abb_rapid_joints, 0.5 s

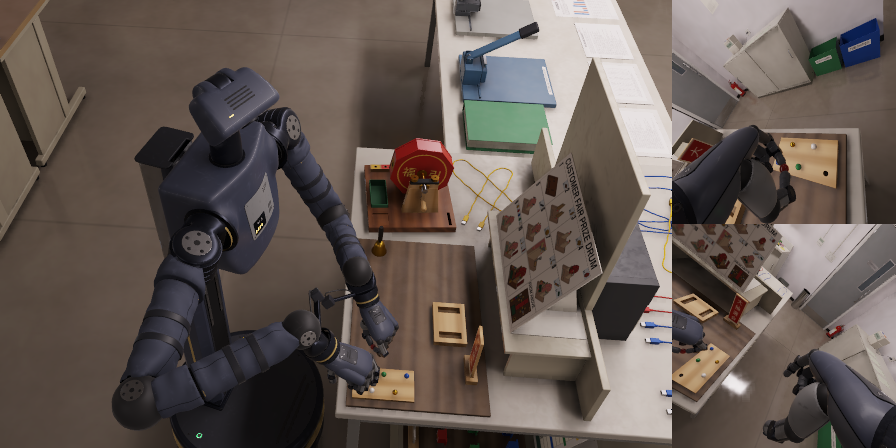R joints 73 82 -67 131 71 -66 37, 449 -293 324, 0 0 -100, 97 25 0, 46, tips 15 5 125, 15 88 125, 6 44 74, -10 40 66, -21 39 59. L joints 24 8 -54 107 11 -79 24, 442 -70 112, 0 0 -100, -81 58 0, 2, tips 18 -34 106, 18 -58 108, 7 -44 64, -10 -42 57, -22 -41 52. Torso joints 755. Base. Camera 620 -975 1535, -21 66 -73, 95 32 2
T_ROB_R: MoveAbsJ [73.1,82.3,-66.9,130.7,71.4,-65.8,36.8], vmax, fine, tool0;
T_ROB_R: g_MoveTo 45.8;
T_ROB_R: Set_thumb [15.3,5.3,124.7];
T_ROB_R: Set_index [15.4,88.4,125.4];
T_ROB_R: Set_middle [6.0,43.8,74.3];
T_ROB_R: Set_ring [-9.9,40.3,66.0];
T_ROB_R: Set_little [-21.3,38.9,59.4];
T_ROB_L: MoveAbsJ [24.5,8.1,-53.9,106.8,10.9,-79.4,24.1], vmax, fine, tool0;
T_ROB_L: g_MoveTo 2.4;
T_ROB_L: Set_thumb [17.6,-33.8,106.1];
T_ROB_L: Set_index [18.3,-58.0,107.8];
T_ROB_L: Set_middle [6.5,-44.4,64.1];
T_ROB_L: Set_ring [-9.8,-42.4,57.4];
T_ROB_L: Set_little [-21.7,-40.9,52.4];
Set_torso [754.8];
Set_base [0.0,0.0,0.0];

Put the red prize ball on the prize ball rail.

T_ROB_R: MoveAbsJ [73.0,82.4,-66.9,130.8,71.3,-65.8,37.0], vmax, fine, tool0;
T_ROB_R: g_MoveTo 46.2;
T_ROB_R: Set_thumb [15.2,4.7,124.7];
T_ROB_R: Set_ring [-10.0,40.4,66.1];
T_ROB_R: Set_little [-21.1,39.5,58.7];
T_ROB_L: MoveAbsJ [30.9,16.6,-46.4,117.2,23.6,-88.4,21.9], vmax, fine, tool0;
T_ROB_L: g_MoveTo 0.4;
T_ROB_L: Set_thumb [18.4,-36.1,104.9];
T_ROB_L: Set_index [19.3,-54.7,106.4];
T_ROB_L: Set_middle [6.5,-44.6,64.1];
T_ROB_L: Set_ring [-9.9,-42.7,57.2];
T_ROB_L: Set_little [-21.4,-41.0,52.4];
